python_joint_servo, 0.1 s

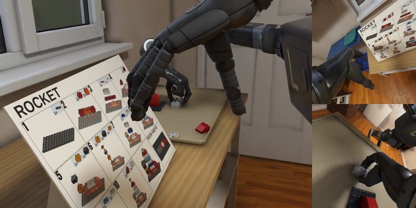R joints 108 59 -104 85 118 -108 -137, 439 -369 25, 0 0 -100, -96 27 0, 27, tips 15 24 124, 24 66 125, 7 67 125, -10 40 65, -21 39 59. L joints 122 89 -64 115 93 -97 26, 399 422 279, 0 0 -100, -100 0 0, 96, tips 15 12 123, 21 -106 124, 4 -106 125, -13 -107 122, -28 -104 102. Torso joints 138. Base. Camera 400 788 406, 10 -94 -32, -99 -10 -3
right.servo_j([1.883, 1.024, -1.810, 1.476, 2.054, -1.888, -2.391])
right.gripper.move(0.027)
right.move_thumb(0.015, 0.024, 0.124)
right.move_index(0.024, 0.066, 0.125)
right.move_middle(0.007, 0.067, 0.125)
right.move_ring(-0.010, 0.040, 0.065)
right.move_little(-0.021, 0.039, 0.059)
left.servo_j([2.134, 1.561, -1.116, 2.012, 1.626, -1.695, 0.454])
left.gripper.move(0.096)
left.move_thumb(0.015, 0.012, 0.123)
left.move_index(0.021, -0.106, 0.124)
left.move_middle(0.004, -0.106, 0.125)
left.move_ring(-0.013, -0.107, 0.122)
left.move_little(-0.028, -0.104, 0.102)
torso.move(0.138)
base.move(0.000, 0.000, 0.000)

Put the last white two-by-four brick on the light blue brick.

right.servo_j([1.906, 1.035, -1.795, 1.481, 2.077, -1.911, -2.352])
right.gripper.move(0.011)
right.move_thumb(0.019, 0.058, 0.112)
right.move_index(0.022, 0.051, 0.121)
right.move_middle(0.006, 0.053, 0.119)
right.move_ring(-0.010, 0.040, 0.063)
right.move_little(-0.021, 0.039, 0.056)
